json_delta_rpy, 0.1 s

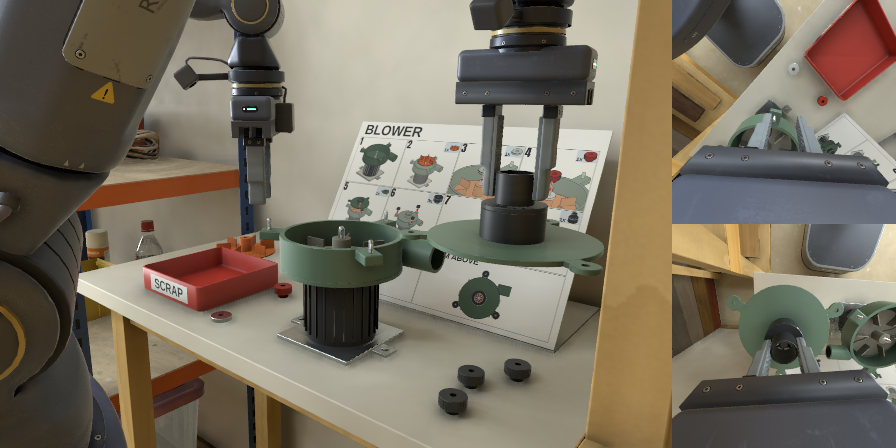R 469 -339 227, 0 0 -100, -20 98 0, 35. L 423 -12 187, 0 0 -100, 73 68 0, 35. Base. Camera -8 -564 304, 70 68 -23, 69 -72 0

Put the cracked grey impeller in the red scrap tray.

{"right": {"grip": 0.23}, "left": {"position": {"x": 10.0, "y": -20.1, "z": 0.5}, "rotation": {"roll": -0.1, "pitch": 0.0, "yaw": 4.0}}}
